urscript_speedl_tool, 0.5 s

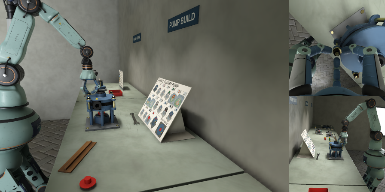R -341 231 1095, 0 100 0, 68 0 -74, 28, tips 0 -22 133, 18 11 132, -19 11 132. Base. Camera 1258, 0 22 98, 100 -1 0

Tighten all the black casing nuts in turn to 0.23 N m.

speedl(in_tool([0.001, 0.001, 0.005, 0.00, 0.00, 0.00]), a=5)
rq_move(222)
set_thumb([0.000, 0.010, -0.002])
set_index([-0.009, -0.004, 0.000])
set_middle([0.008, -0.004, 0.000])
set_base([0.000, 0.000, 0.000])
